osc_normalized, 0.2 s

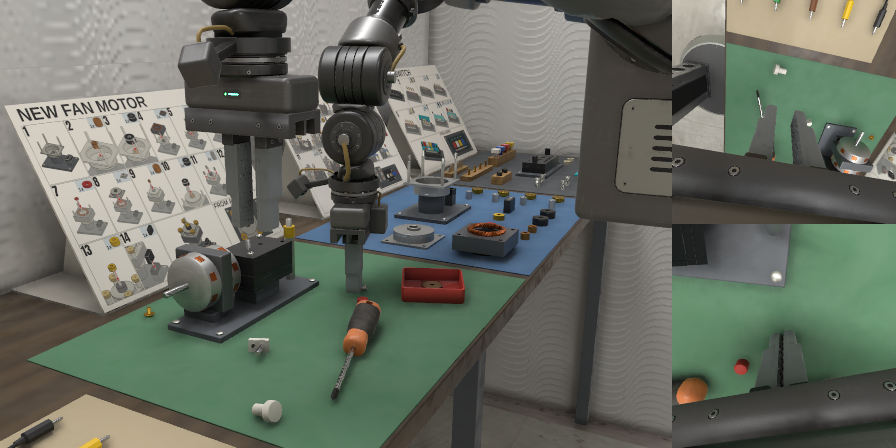R 452 -72 12, 0 0 -100, 29 -96 0, 3. L 390 256 195, 0 0 -100, 100 -7 0, 18. Base. Camera 57 739 345, 45 -85 -26, -89 -46 -1

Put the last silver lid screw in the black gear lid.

[0.017, 0.028, 0.117, 0.062, -0.014, -0.180, 0.99, 0.037, -0.083, 0.008, -0.062, -0.016, 0.000, 0.68, 0.000, 0.000, 0.000]
